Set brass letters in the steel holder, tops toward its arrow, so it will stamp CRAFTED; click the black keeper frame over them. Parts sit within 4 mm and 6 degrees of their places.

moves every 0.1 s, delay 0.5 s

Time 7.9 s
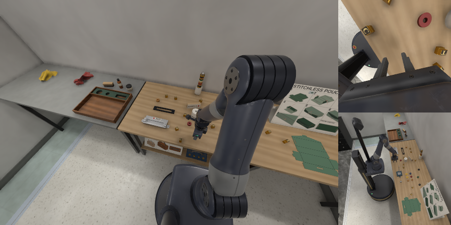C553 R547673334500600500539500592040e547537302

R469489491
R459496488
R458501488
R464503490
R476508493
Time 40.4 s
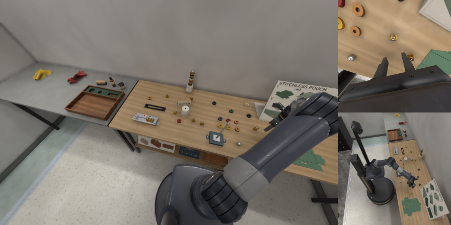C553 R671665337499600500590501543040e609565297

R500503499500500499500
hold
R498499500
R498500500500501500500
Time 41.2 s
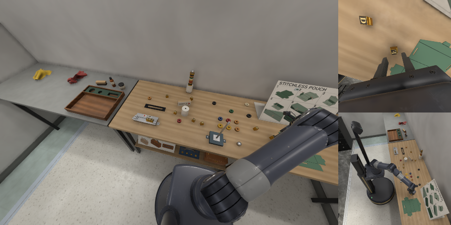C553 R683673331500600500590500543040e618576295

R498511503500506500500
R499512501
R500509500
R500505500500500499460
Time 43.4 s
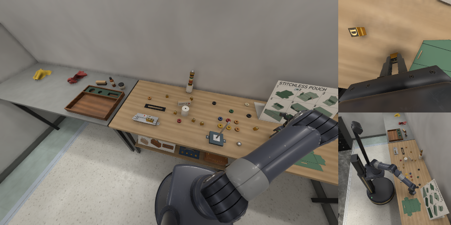C553 R682681334500600500596500527017e618581297

R449472518500497500500
R442486520500496500500
R439494521500495501500
R438498521500494501500
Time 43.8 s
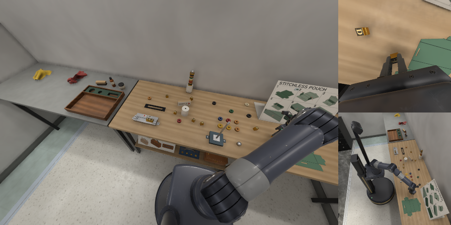C553 R680672334501600500596500527017e614572297

R438499521500493500500
R440499521500493500500
R439499520500492501500
R439499519500491501500
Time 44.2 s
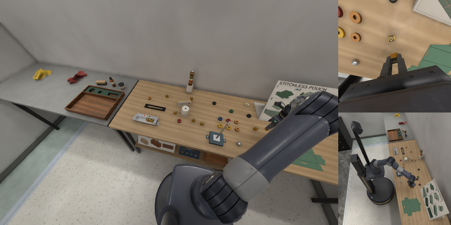C553 R658662343501600500595499532017e600557299

R439499518500490500500
R437499517500490500500
R437499515500491501500
R438499513501491501500
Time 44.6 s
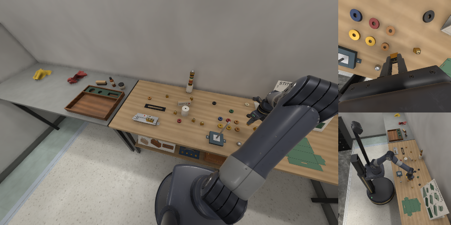C553 R631662353501600500591500542017e586550304

R436500512501490501500
R437499510500490500500
R436499509500490500500
R436499508500491501500
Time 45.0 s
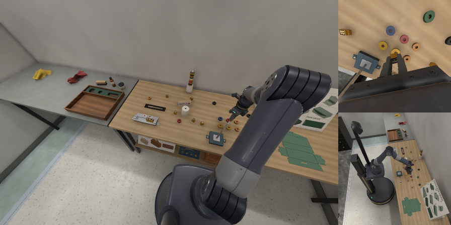C553 R605662361501600499584500555017e573546307

R436499506500491501500
R435499505500490501500
R437499504500490501500
R436499503500490501500
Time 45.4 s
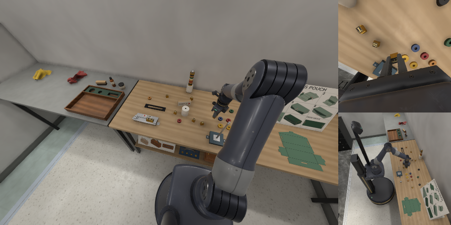C553 R577662367501600500575499567017e559543310

R437499501500491500500
R436499501500491500500
R437500500500490501500
R438499499500490501500
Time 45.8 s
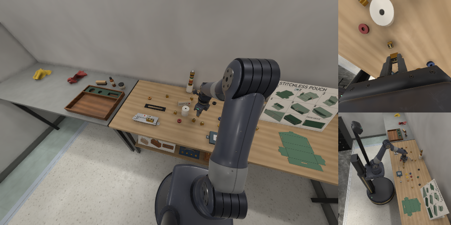C553 R549662370500600500564500577017e545543311

R436499499500491501500
R436499499500491501500
R436499499500492501500
R436499499500493500500
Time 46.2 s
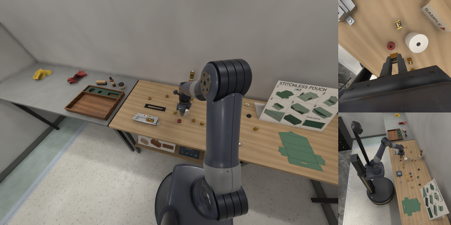C553 R521662372501600500552500585017e532546312

R436500498501493500500
R438501498501494501500
R449507499500496501500
R461513500500497501500
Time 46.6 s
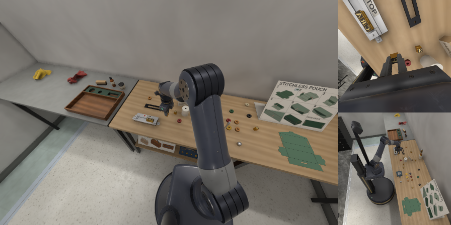C553 R493662372500600499540500592017e518551313

R477516499
R492514499500499500500
R499507500
hold
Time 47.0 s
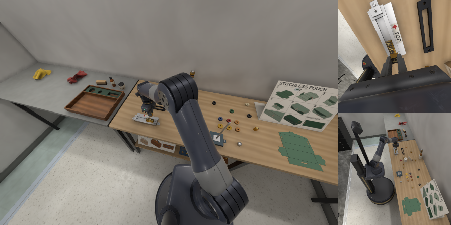C553 R466662372501600500531500595017e504560314

R501499499
hold
hold
hold
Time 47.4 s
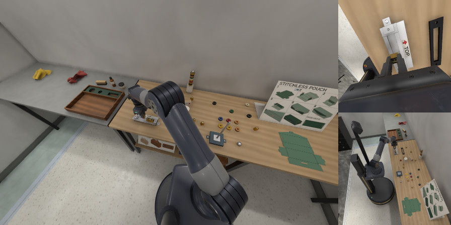C553 R457669372501600500528500596017e500566315

R502499499
R503499499
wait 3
R503499500500499501500
R505501501
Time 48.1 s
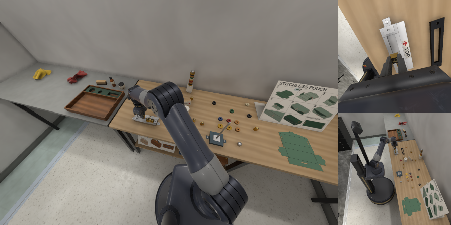C553 R457669372501600500528500596017e500566315

R504504501
R502507500
R501510500
R501512500501500500500
R501510499
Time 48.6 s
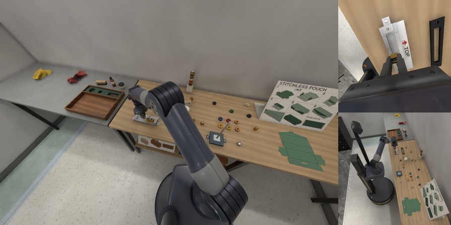C553 R458669373500600500528500596017e501565316

R502507498
R502506499
R503504499
R503503499
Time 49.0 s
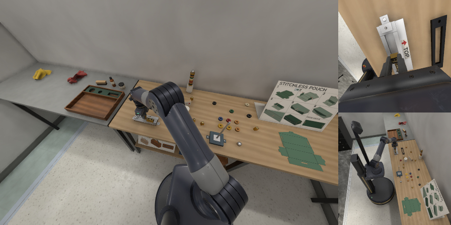C553 R459674373500600500528500596017e500568317

R502502499
hold
R502500499
hold
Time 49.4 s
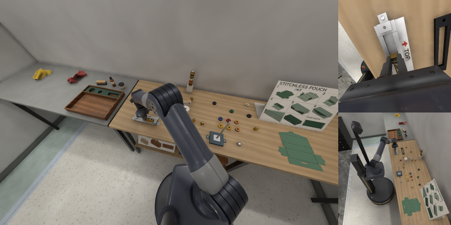C553 R459677373500600500528500596017e499569318

hold
R502500499500500500513
hold
R501499499
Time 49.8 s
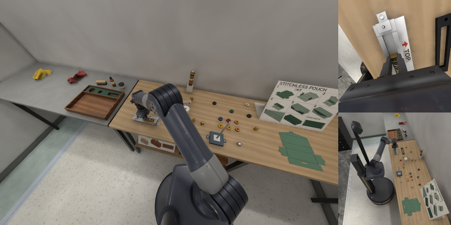C553 R459678373500600500528500596017e500569318

R501499499
R502490499500501500510
R503474499
R514463499500505500500
R533461499500512500500
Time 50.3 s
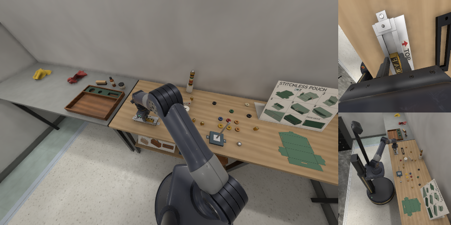C553 R459679373500600500528500596030e499569318

R551468500500521500500
R561481500500530500500
R564493500499535499500
R565497499499538499500
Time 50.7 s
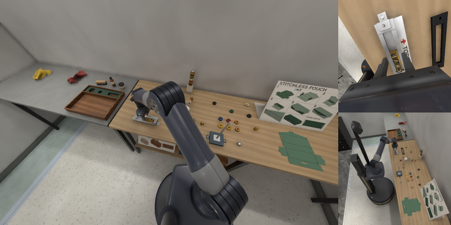C553 R462669373500600500531500595040e503563315

R567499499500540500500
R566499499500540500500
R567499500500541500500
R565499500500539499500
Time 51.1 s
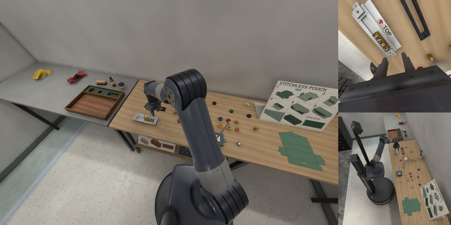C553 R486660373500600500567500575040e517551312

R567501500500540499500
R566504499500540500500
R559511499500537500500
R547521500500531499500
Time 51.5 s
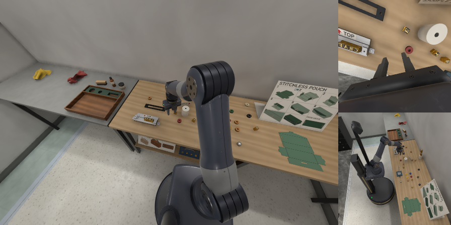C553 R515660372499600500597501522040e531545311

R532527500500524499500
R516525499500517500500
R505516499500509500500
R500507499
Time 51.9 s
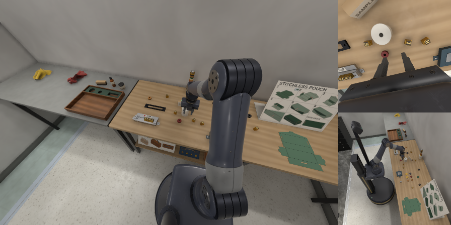C553 R543663372499600500593501464040e544544312

hold
hold
hold
hold
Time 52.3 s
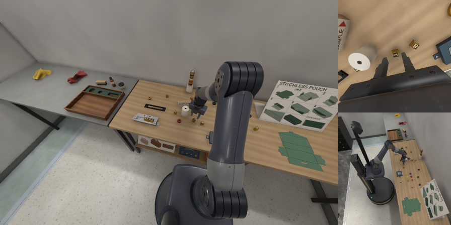C553 R551673371500600500580500440040e549549318

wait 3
R500506499500502500500
R500513498500503500500
R501515498
R501513499
R501510499
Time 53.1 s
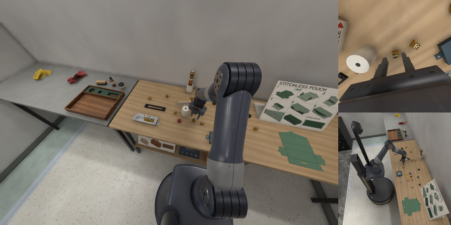C553 R551673372500600500580500440040e549549318

R500506499500500500460
R500502499
R500501499
hold
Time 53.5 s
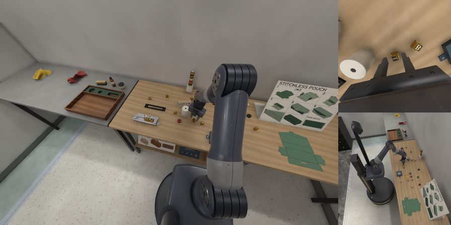C553 R551679371500600500578500438040e549553321

hold
hold
hold
R500483499
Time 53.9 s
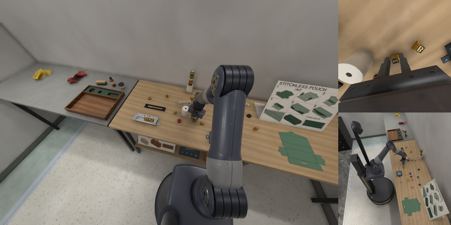C553 R551681371500600500578500438019e549554322

R497466499500498500500
R485454499501493500500
R472452500500488500500
R457458500500480500500
R446472500500473500500
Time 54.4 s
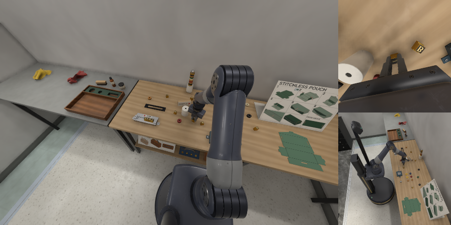C553 R551681371500600499578500438017e549553321

R438484500500467500500
R437492500500465501500
R436497501500463501500
R437499501500464500500
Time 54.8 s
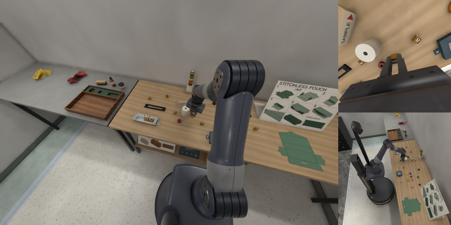C553 R543661372500600500586500449017e543543311

R437500500500464500500
R436499500500463501500
R436499500500464501500
R438500500500465501500
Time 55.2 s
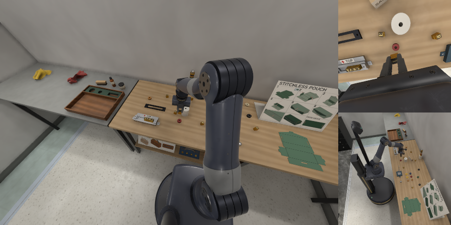C553 R516655372500600500600500497017e530544309

R438503500500464501500
R440509501500465501500
R450519500500469501500
R464528500501475500500
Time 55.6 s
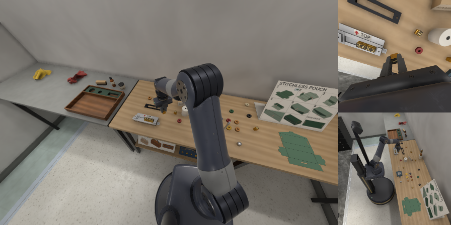C553 R488655373501600500586499551017e516550311

R481527500501483500500
R494520500500490501500
R500510499
R501503499
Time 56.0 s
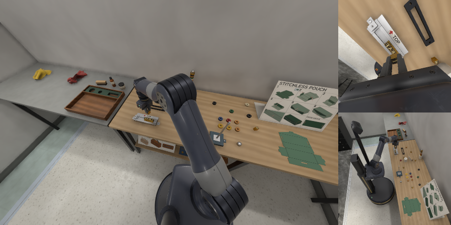C553 R461659374500600499549500587017e502562314

hold
hold
hold
hold
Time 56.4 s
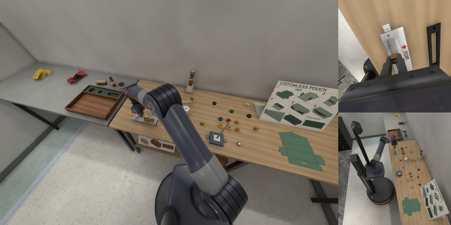C553 R454669375500600500528500596017e498569316

hold
R502498499
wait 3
R500503499
R500507499
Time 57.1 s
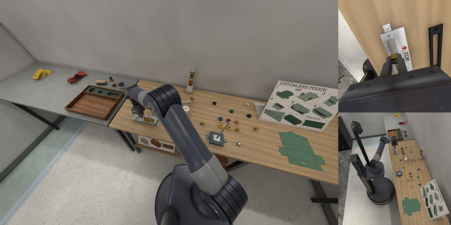C553 R454670375500600500528500596017e498569316

R501511499501499500500
R501512499
R501511499500500500500
R502508499
R503505499
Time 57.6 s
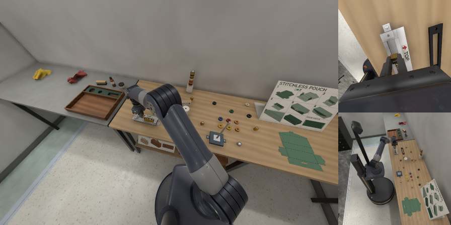C553 R454671375500600500528500596017e498569317

R503503499
R503504499
R502503499
hold
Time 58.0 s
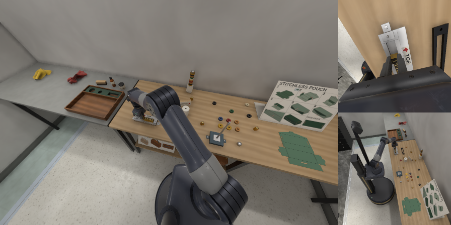C553 R454676375500600500528500596017e497572318

hold
hold
R502500499500500500513
hold
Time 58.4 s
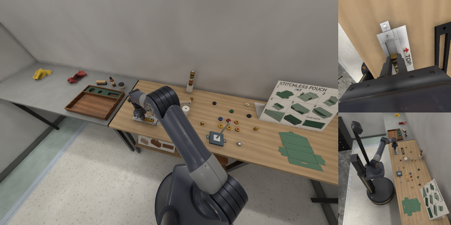C553 R454678374500600500528500596017e497572318

hold
hold
R502491500500501500510
R504477500500502500500
R517470503500508500500
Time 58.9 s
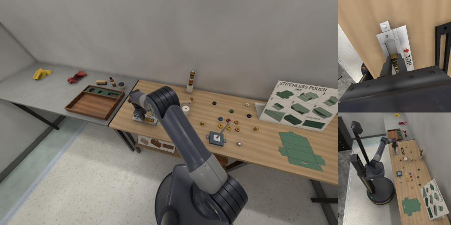C553 R455678374500600500528500596025e497572318

R537474508500518500500
R552483513500530500500
R558491515500540500500
R560497515500545500500
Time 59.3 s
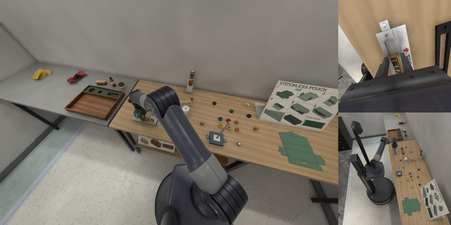C553 R455676374500600500529500596040e498570317

R559499514500546500500
R560499514500547499500
R560500514500547499500
R556502514500546500500
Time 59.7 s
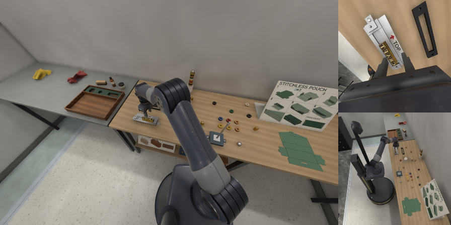C553 R472667379500600500559500581040e510561318

R549506512500544500500
R535511508500536500500
R519516504500525500500
R507513500500513500500
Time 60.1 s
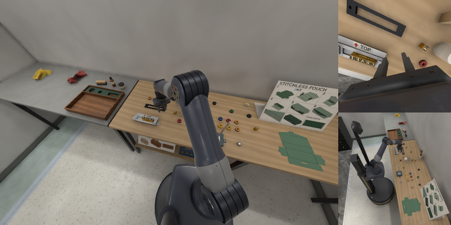C553 R498666385500600500597500523040e523557321

R502506499
hold
hold
hold
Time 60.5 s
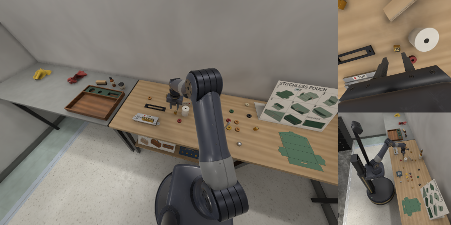C553 R516670389500600500594500465040e530560325

hold
R501505501500501500500
R501511502
R501514501
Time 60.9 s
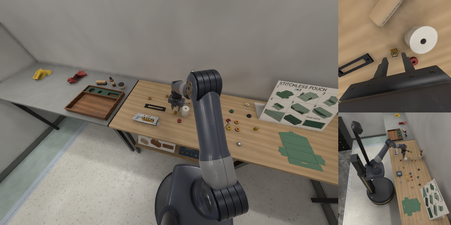C553 R517673389500600500591500458040e530560326

R501513500
R501510500
R501506499
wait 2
R501499499501500500460
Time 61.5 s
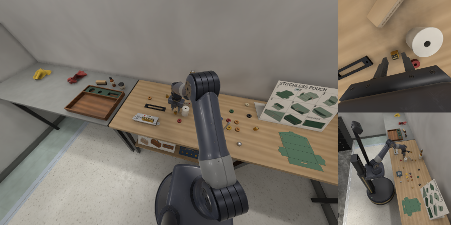C553 R517678390500600500590500457040e530564328

hold
R500500499
hold
hold
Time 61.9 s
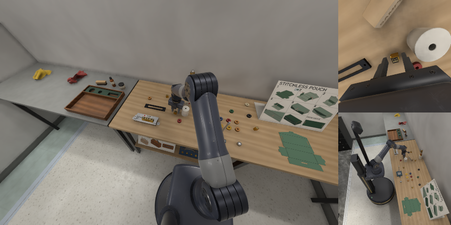C553 R517681390500600500590500457040e530565329

hold
hold
hold
R500484499
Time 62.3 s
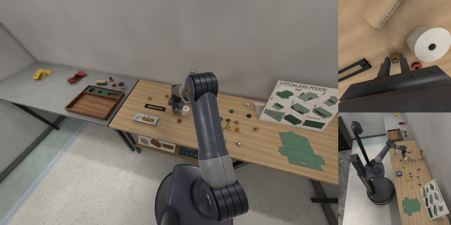C553 R517681390500600501590500457018e530565329

R497468498500498500500
R484459495500490500500
R469461492500482500500
R455470489500473500500
R448483487500465500500
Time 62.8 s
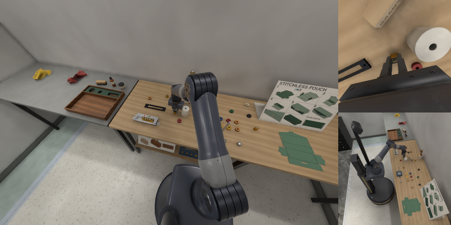C553 R517680390500600500590500457017e530564328

R444492486500460500500
R443497485500459500500
R443499486500459500500
R444499486500459500500
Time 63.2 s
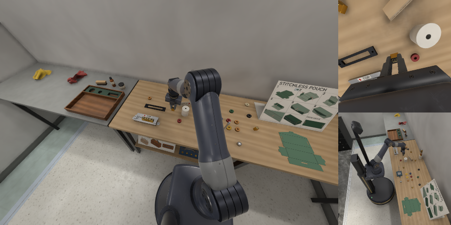C553 R507664388500600501597500475017e525556321

R443500486500459500500
R446501486500461501500
R453507488500463501500
R462513490500466500500
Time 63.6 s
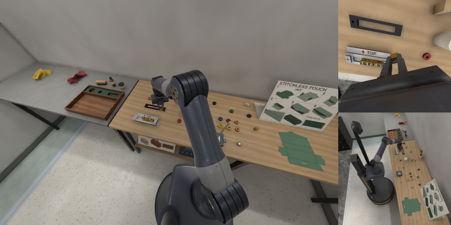C553 R483662383501600500594499534017e513559318

R478516494500476500500
R491515497500486501500
R498509499500493501500
hold
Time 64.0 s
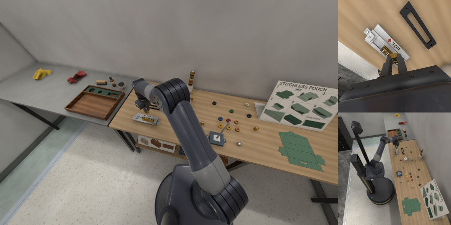C553 R458662378500600500557500582017e500566316

hold
hold
R501503499
R501507499
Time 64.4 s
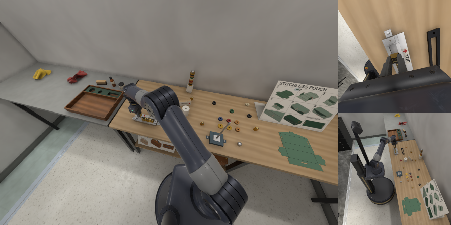C553 R450669376500600500528500596017e496572317

R501511499
R501512500
R501511499
R501508499
R502505499
